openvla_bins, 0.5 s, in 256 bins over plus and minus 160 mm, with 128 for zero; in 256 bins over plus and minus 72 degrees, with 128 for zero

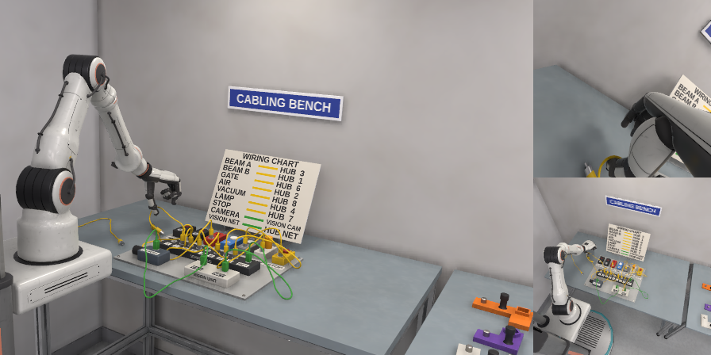R -397 110 2032, 9 91 41, 60 -38 71, 46, tips 21 20 175, 21 112 176, 9 62 105, -14 57 93, -30 56 85. Base. Camera 671, 6 -97 -22

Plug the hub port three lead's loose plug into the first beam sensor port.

128 127 128 128 128 128 83 129 129 128 128 128 128 128 128 128 128 128 128 128 128 128 128 128 128
